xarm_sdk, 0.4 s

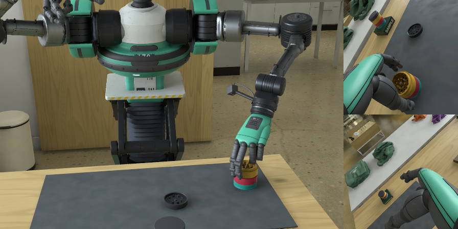R 491 -150 456, 55 65 -52, 65 -73 -22, 96, tips 15 -12 123, 24 105 124, 6 106 125, -10 40 66, -22 39 60. L 547 246 54, -1 1 -100, -79 62 1, 80, tips 15 1 125, 24 -94 125, 7 -94 125, -10 -39 65, -22 -39 58. Camera 1527 -17 590, -93 7 -36, 8 100 -1
right.set_servo_cartesian([490.9, -150.4, 456.0, -156.8, -55.3, 22.5])
right.set_gripper_position(850)
right.move_thumb(15.0, -12.3, 123.0)
right.move_index(23.7, 105.4, 124.3)
right.move_middle(6.1, 106.3, 125.3)
right.move_ring(-9.7, 39.9, 66.3)
right.move_little(-21.6, 39.4, 60.0)
left.set_servo_cartesian([547.0, 246.1, 54.0, 179.2, 0.1, -128.3])
left.set_gripper_position(708)
left.move_thumb(15.0, 0.9, 124.5)
left.move_index(23.6, -93.9, 125.4)
left.move_middle(6.5, -94.1, 125.1)
left.move_ring(-9.7, -39.2, 64.7)
left.move_little(-21.7, -39.1, 58.3)

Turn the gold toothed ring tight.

right.set_servo_cartesian([491.2, -150.5, 455.3, -156.8, -55.3, 22.4])
right.move_thumb(14.9, -12.0, 123.1)
right.move_index(23.8, 105.4, 124.3)
right.move_middle(5.4, 106.3, 125.3)
right.move_ring(-9.7, 40.2, 66.0)
right.move_little(-21.5, 39.4, 59.9)
left.set_servo_cartesian([549.0, 245.3, 55.0, 179.6, 0.2, -89.6])
left.set_gripper_position(713)
left.move_thumb(15.1, 1.2, 124.5)
left.move_index(23.6, -94.1, 125.4)
left.move_middle(6.5, -93.7, 124.9)
left.move_ring(-9.7, -40.1, 65.4)
left.move_little(-21.6, -39.1, 59.5)
